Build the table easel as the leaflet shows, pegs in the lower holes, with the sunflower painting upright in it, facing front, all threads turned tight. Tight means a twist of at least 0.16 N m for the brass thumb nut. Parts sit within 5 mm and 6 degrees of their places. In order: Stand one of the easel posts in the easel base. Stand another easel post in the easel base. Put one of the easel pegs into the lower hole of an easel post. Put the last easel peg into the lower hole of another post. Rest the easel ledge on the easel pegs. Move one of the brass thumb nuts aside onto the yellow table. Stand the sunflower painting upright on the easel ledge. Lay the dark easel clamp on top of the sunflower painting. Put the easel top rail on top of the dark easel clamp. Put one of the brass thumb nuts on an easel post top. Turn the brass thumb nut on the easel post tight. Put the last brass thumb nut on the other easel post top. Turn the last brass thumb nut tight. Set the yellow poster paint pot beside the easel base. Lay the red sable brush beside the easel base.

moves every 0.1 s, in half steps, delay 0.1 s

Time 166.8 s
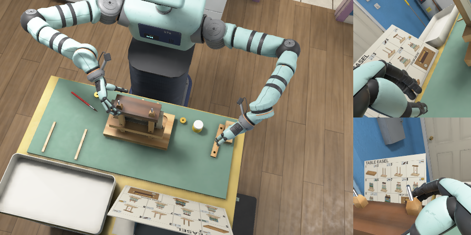C566 R472762375582554481477500403079t513493604i520585605m505585605e385752452 L568786349474596493568523569014t513474605i520447605m506447605e631747431

L504498501512472520500
L504498499512472520500
L504498501514474519500
L504498501514474519500
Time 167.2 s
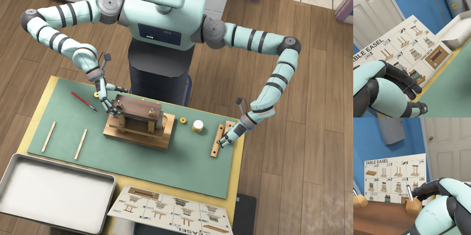C566 R472762375582554481477500403079t513493604i520585605m505585605e385752452 L569786349461592497548523584014t513474605i520447605m506447605e632746434

L504498499512472520500
L504498501512472520500
L504498501514472519500
L504498501515472521500
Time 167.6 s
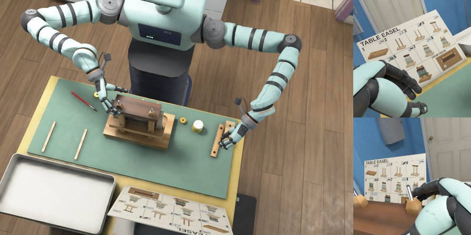C566 R472762375582554481477500403079t513493604i520585605m505585605e385752452 L569786348448585497526519595014t513474605i520447605m506447605e633746436

L504498501514472519500
L504498501512474518500
L503498504506486511500
L501496504503496504500
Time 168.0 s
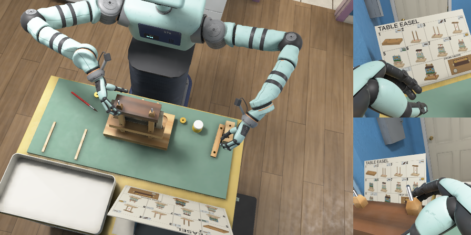C566 R472762375582554481477500403079t513493604i520585605m505585605e385752452 L570786348438578494507513599014t513474605i520447605m506447605e633745438

hold
hold
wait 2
L496496503
hold
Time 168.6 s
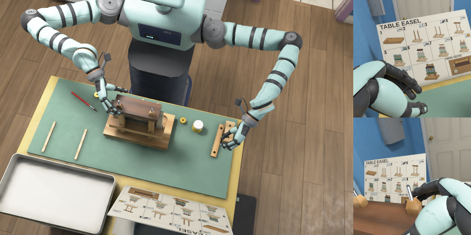C566 R472762375582554481477500403079t513493604i520585605m505585605e385752452 L570786348438578494507512599014t513474605i520447605m506447605e633745438

hold
hold
R499492504 L498492502
R499480506e502494500 L499480504498500500500e500490498
R499466506498500500500e504484501 L501466504e500476500
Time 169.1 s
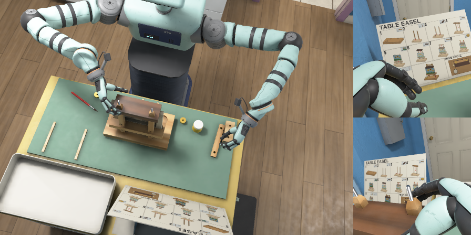C566 R472760375582554481477501403079t513493604i520585605m505585605e385751452 L570784348438578494507513599014t513474605i520447605m506447605e633744439

R499454506e507474503 L501452506e502470498
R499450506e509472502 L499446506e502470498
R501452504e509468502 L499452504e501472496
R500460500e509468502 L498460500e501474494
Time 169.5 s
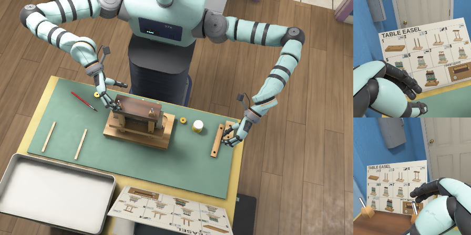C566 R472751376582554481477500403079t513493604i520585605m505585605e386744454 L570775349438578494507513599014t513474605i520447605m506447605e634737439

R500464500e507470503 L500462500e501474496
R498460500e507468505 L500460502e501474496
R498456502e507466505 L498456502e501472496
R499456504e507464505 L498456502e499472496
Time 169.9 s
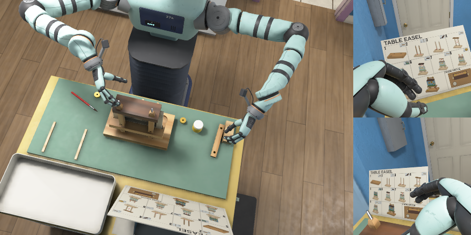C566 R473742375582554481477500403079t513493604i520585605m505585605e388736455 L570766348438578494507513599014t513474605i520447605m506447605e634730439

R498464502e507470503 L498464502e499478496
R498468500e507474503 L500468502e499482496
R498464500e507470503 L500464500e499480496
R498468502e507472503 L498468500e499480496
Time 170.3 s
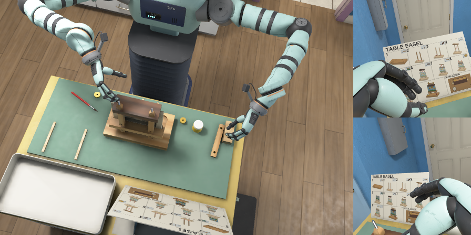C566 R472734375582554481477500403079t513493604i520585605m505585605e389729456 L570759348438578494507513599014t513474605i520447605m506447605e634725439

R498466502e506474501 L498466502e499482494
R498466500500500500500e508474500 L498466502e499484496
R498474500e506476501 L498472502e499486494
R500484500e506484501 L500482500e499492494
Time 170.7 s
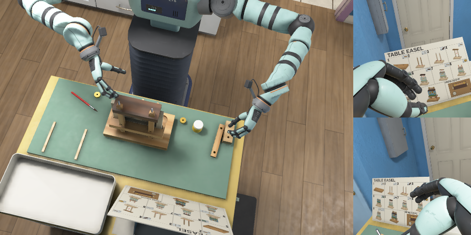C566 R472727375582554481477500403079t513493604i520585605m505585605e390723457 L570752348438578494507513599014t513474605i520447605m506447605e634721439

R498496500502500500500e504500497 L498494500e501508494
Le500506498
L498500502
hold
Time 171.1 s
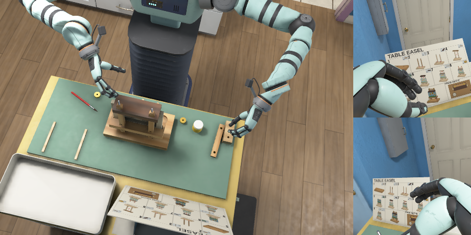C566 R472727375582554482477501403079t513493604i520585605m505585605e391723457 L570751348438578494507513599014t513474605i520447605m506447605e634721438

hold
E500505
E501524
E502548
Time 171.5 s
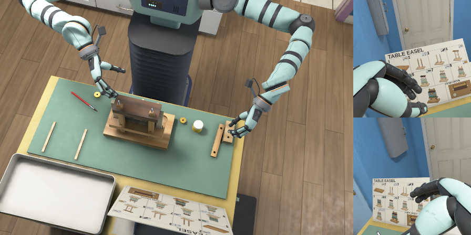C566 R472727375582554481478501403079t513493604i520585605m505585605e390723457 L570751348438578494507513599014t513474605i520447605m506447605e634721439

E502564
E502559
hold
hold
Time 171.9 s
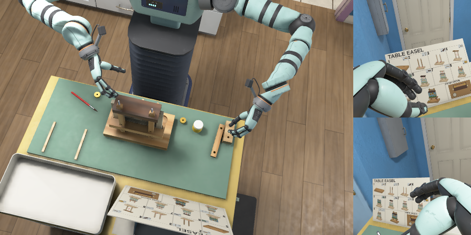C566 R472727375582554481478501403079t513493604i520585605m505585605e391723457 L570751348438578494507513599014t513474605i520447605m506447605e634721439

hold
hold
hold
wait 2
R484508509498502502500 L502512518504490497500t500503500i500497500m500497500
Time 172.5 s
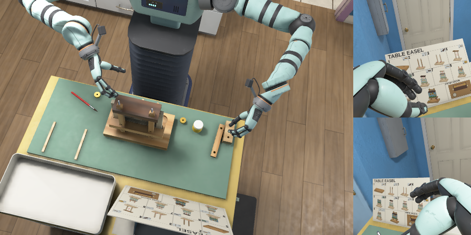C566 R472727375582554481477501403079t513493604i520585605m505585605e391723457 L570751348438578494507513599014t513474605i520447605m506447605e634721439

R462522516499502506500 L505530538507478493500t500509500i500491500m500491500
R441534522500504508500 L508542551509472492500t500514500i500487500m500487500
R428542527498504511500 L507548558511468492500t500512499i500489500
R422548528498504513500 L507554558512466489500
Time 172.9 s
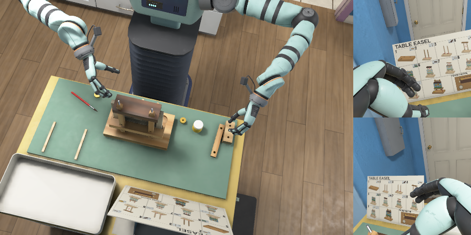C566 R463733378579558479475499403079t513493604i520585605m505585605e385725466 L572759355443581488490508599033t513483605i520438606m506438606e636715446

R422552526500504512500 L506558552512466489500
R422552526500504512500 L507562544511466492500t500501500
R425548525500506512500 L507564537511466492500
R435542523500504510500 L506568531510466490500
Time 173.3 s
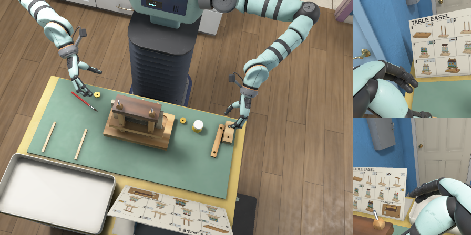C566 R445745383573564476472496404079t513493604i520585605m505585605e380725480 L574773366453586482466501594042t513488604i520434605m506434605e637717447

R445536521500504508500 L503570526510466490500
R447534519500504508500 L502564518509470492500
R445536519500504510500 L500558510509474492500
R435540523498504511500 L498560502511472492500
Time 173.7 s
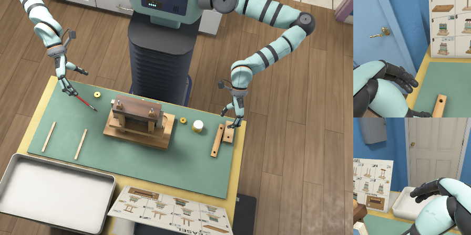C566 R433754388568569474469494405079t513493604i520585605m505585605e378724489 L575788370464590478444498583042t513488605i520434605m506434605e635728440

R426546527498504511500 L497562496511468492500
R424550527500504512500 L496558489510466490500
R423552525500506512500 L493552483510466490500
R425550525498506513500 L491546475510466490500
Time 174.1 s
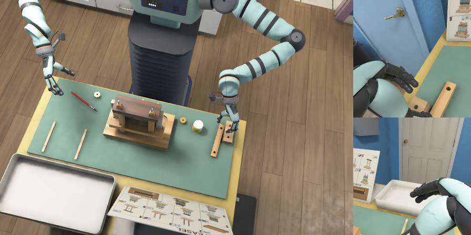C566 R416765393561574471467490406079t513493604i520585605m505585605e377722498 L574802368475594477426497567042t513488605i520434605m506434605e628742430

R429544524498504513500 L492540469510466490500
R445534521500504508500 L491536465510466490500
R462524516501502506500 L490530461510466490500e434550456
R481510508 L490524461509468492500e432578475
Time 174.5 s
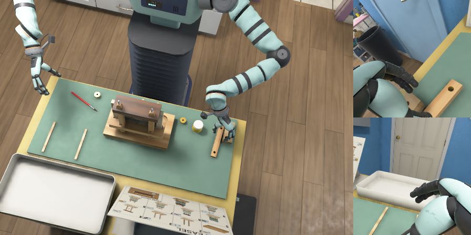C566 R402775398554578469465487407079t513493604i520585605m505585605e377722503 L573811361488597480411498546042t513488605i520434605m506434605e615753420

L491520467507474495500e431592493
L497514484505484495500e453562501
R503496504 L502506498502494498500
hold
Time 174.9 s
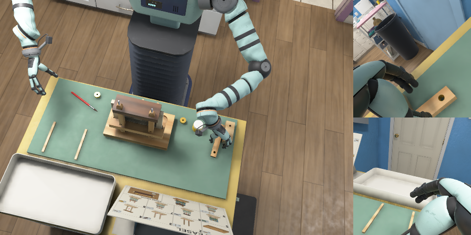C566 R401776398553579469465487407079t513493604i520585605m505585605e377722503 L571815355495599484405500531042t513488605i520434605m506434605e606765420

hold
hold
hold
R500498500
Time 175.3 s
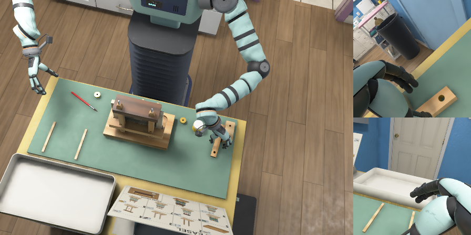C566 R401776398553579469465487407079t513493604i520585605m505585605e377722503 L571815355495599484405500531042t513488605i520434605m506434605e606765420

L502498500
R502496502
R502496502
hold
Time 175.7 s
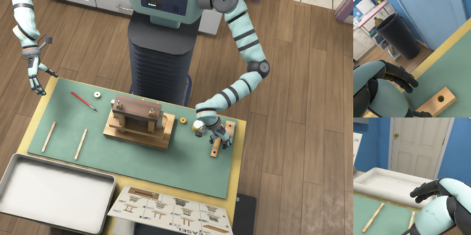C566 R401776398553579469465487407079t513493604i520585605m505585605e377722503 L572816355495599484405500531042t513488605i520434605m506434605e606765420

hold
L500510502
L500526500
L500530500
L500526500t500497500i500503500m500503500
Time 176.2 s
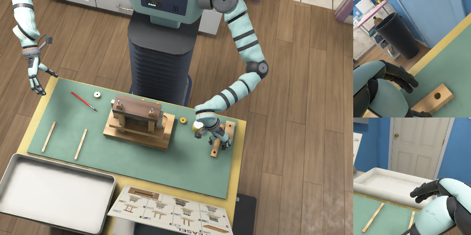C566 R401776398553579469465487407079t513493604i520585605m505585605e377722503 L571820355495599484405500531042t513488605i520434605m506434605e605767420

L500524500t500495500i500505500m500505500
L500520500t500495500i500505500m500505500
L500510502t500495500i500505500m500505500
Lt500495500i500505500m500505500
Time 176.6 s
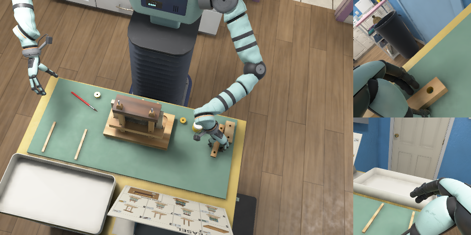C566 R401776398553579469465487407079t513493604i520585605m505585605e377722503 L571825355495599484405500531032t513483605i520439605m506439605e603769421

Li500505500m500505500
Lt500496500i500506500m500506500
Lt500496500i500506500m500506500
Lt500495500i500506500m500506500
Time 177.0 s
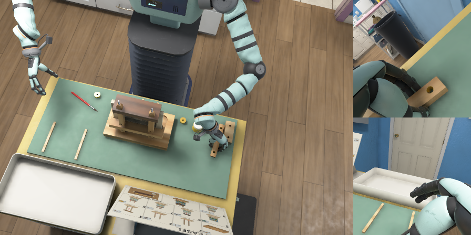C566 R401776398553579469465487407079t513493604i520585605m505585605e377722503 L571825355495599484405500531022t513479605i520445606m506445606e603769421

Lt500498499i500501499m500501499
Lt500493498i499503499m499503498
Lt501488496i499505498m499505497
Lt501485496i499506498m499506497
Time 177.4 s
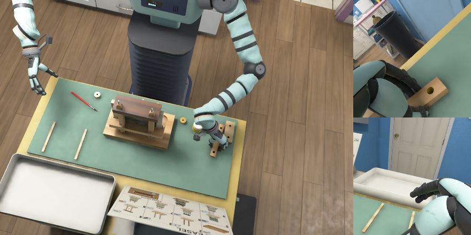C566 R401776398553579469465487407079t513493604i520585605m505585605e377722503 L571825355495599484405500531020t513478604i520446605m505446605e603769421

Li499507498
Lm500507498
hold
L502494502
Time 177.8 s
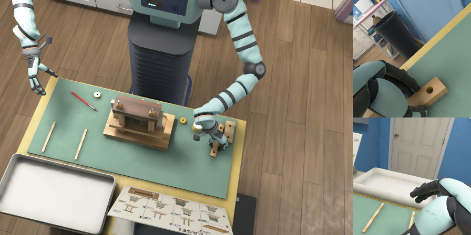C566 R401776398553579469465487407079t513493604i520585605m505585605e377722503 L571825355495599484405500531020t513478604i520446605m505446605e603769421

L502484502
L500474502
L500470502
L502472502
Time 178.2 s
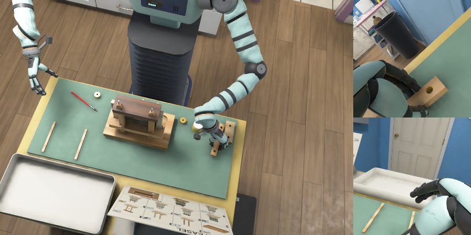C566 R401776398553579469465487407079t513493604i520585605m505585605e377722503 L571821355495598484405500531020t513478604i520446605m505446605e604768420

L502482502
hold
hold
hold
L487476496500504500500
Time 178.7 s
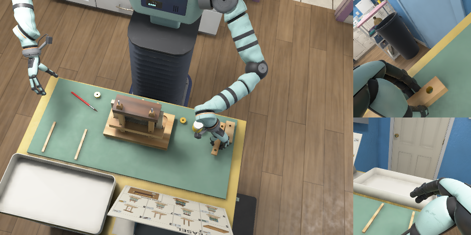C566 R401776398553579469465487407079t513493604i520585605m505585605e377722503 L571819355495599484405500531020t513478604i520446605m505446605e605767420

L472452491500510500500
L458432486502516500500
L449418481502520500500
L446410482500522500500
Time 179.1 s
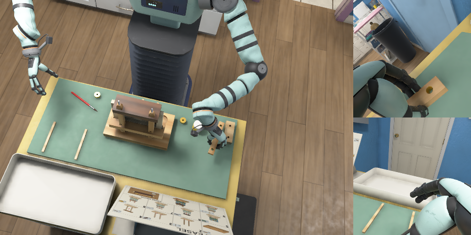C566 R401776398553579469465487407079t513493604i520585605m505585605e377722503 L562805351494599485409500542020t513478604i520446605m505446605e601763416

L445408480500524500500
L445408480500524500500
L445408480500522500500
L445408480502522500500
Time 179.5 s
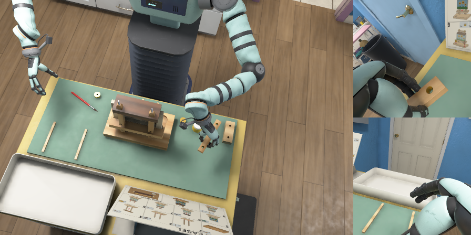C566 R401776398553579469465487407079t513493604i520585605m505585605e377722503 L549786347491599486418501557019t513478604i520446605m505446605e595755409

L444410483502524498500
L440412487500526500500
L437412490500528500500
L432416495500530500500
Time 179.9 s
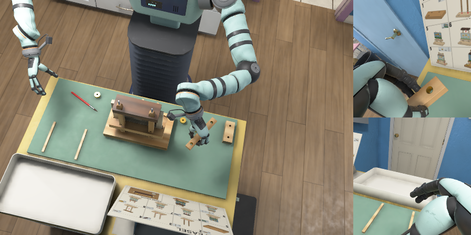C566 R401776398553579469465487407079t513493604i520585605m505585605e377722503 L538769344490599489428501570019t513478604i520446605m505446605e585745403

L429420500500532500500
L424424507500534500500
L421428512500536500500
L420436516500536500500
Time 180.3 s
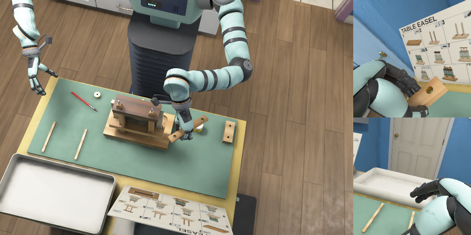C566 R401776398553579469465487407079t513493604i520585605m505585605e377722503 L521752344489599493448501585019t513478604i520446605m505446605e574736400

L421446522500538500500
L422458530500538500500
L423470536500538500500
L425482543502538500500
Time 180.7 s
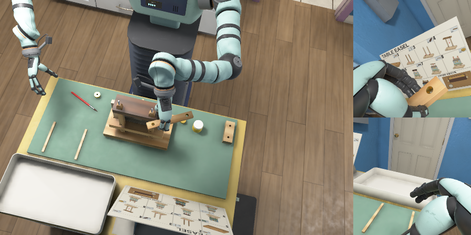C566 R401776398553579469465487407079t513493604i520585605m505585605e377722503 L500741350488599497478500598019t513478604i520446605m505446605e563732399

L426492549502538500500e458510504
L427502555500538500500e460520506
L430508557500536500500
L438510549502532502500
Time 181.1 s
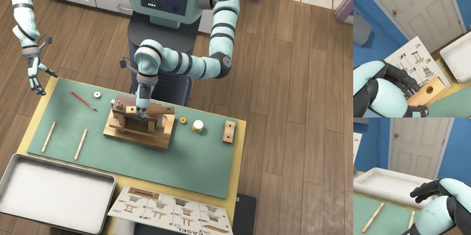C566 R400776398553579469465487407079t513493604i520585605m505585605e377722503 L485742360489599500503500600019t513478604i520446605m505446605e554734400

L451512540502526502500
L472518526500516500500
L491522514500508500500
L499514506
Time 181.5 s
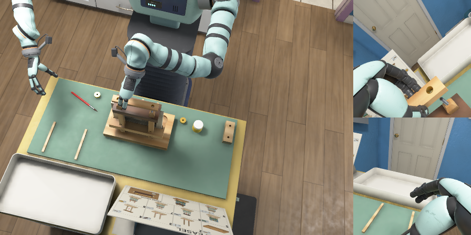C566 R400776398553579469465487407079t513493604i520585605m505585605e377722503 L476746368489599503520499598019t513478604i520446605m505446605e551737401

hold
hold
hold
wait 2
L505496503
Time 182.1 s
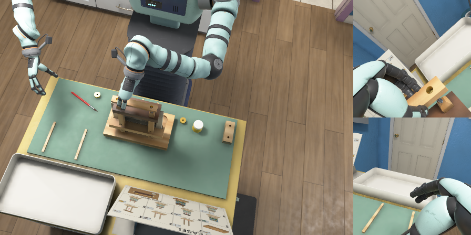C566 R400776398553579469465487407079t513493604i520585605m505585605e377722503 L476747368489599503520499598019t513478604i520446605m505446605e551738401

hold
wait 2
L505502505
L507506505
L507508505498502500500
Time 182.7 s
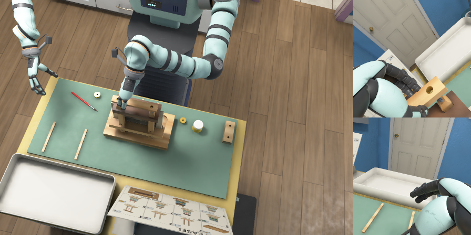C566 R400776398553579469465487407079t513493604i520585605m505585605e377722503 L476748369489599503520499598019t513478604i520446605m505446605e552739401

L505508503
L502510502
L502508502
L503504504
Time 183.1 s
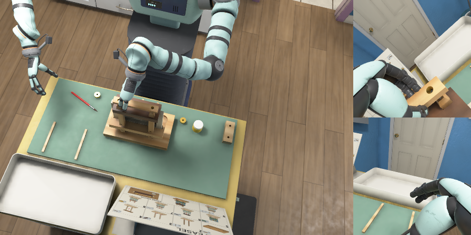C566 R401776398553579469465487407079t513493604i520585605m505585605e377722503 L477750369489599503521500598019t513478604i520446605m505446605e553741402

hold
hold
hold
L504504501
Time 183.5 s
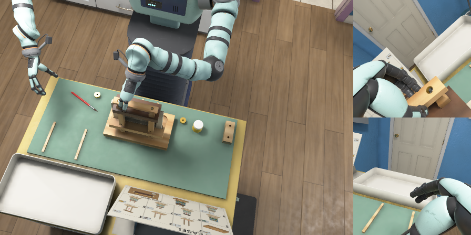C566 R401776398553579469465487407079t513493604i520585605m505585605e377722503 L477751369489599503521500598019t513478604i520446605m505446605e553741402

L502512502
L503516504
L503514504
L502506502
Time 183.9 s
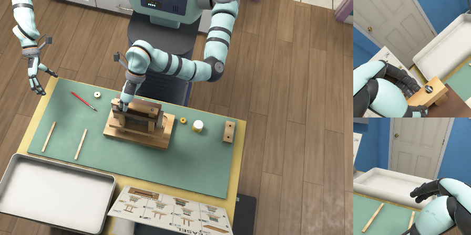C566 R401776398553579469465487407079t513493604i520585605m505585605e377722503 L477755369489599503521500598019t513478604i520446605m505446605e553743402

Lt501490498i499505499m500505498
L503498504t500497499i500502499m500502499
Lt500501500i500499500m500499500
Lt500501500i500498500
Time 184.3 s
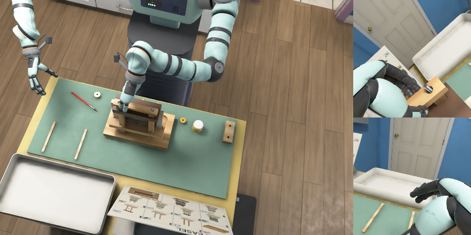C566 R401776398553579469465487407079t513493604i520585605m505585605e377722503 L476755369489599503521500598021t512479604i520446605m506445605e553744402

Lt500502500i500498500m500498500
Lt500502500i500497500m500497500
Lt500506500i500494500m500492500
Lt500506500i500492500m500491500
Lt500504500
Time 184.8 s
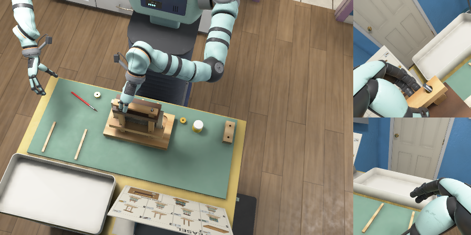C566 R401776398553579469465487407079t513493604i520585605m505585605e377722503 L476755369489599503521500598030t512483604i520441605m506440606e553744402

Lm500497500
hold
hold
L504494501
L506480501
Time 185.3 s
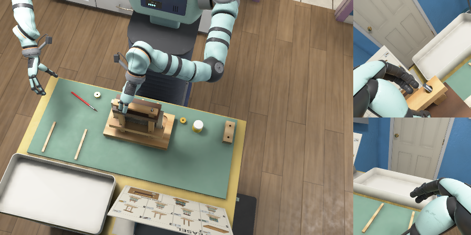C566 R401776398553579469465487407079t513493604i520585605m505585605e377722503 L476755369489599503521500598038t512486604i520436605m506435606e553744402

L508464500
L508458500
L509462502
L507476503
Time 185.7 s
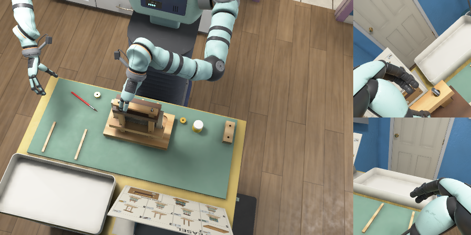C566 R401776398553579469465487407079t513493604i520585605m505585605e377722503 L478748368489599503521500598038t512486604i520436605m506435606e553739401

L504490501500498500500
hold
hold
L520492518t500503500i500497500m500498500
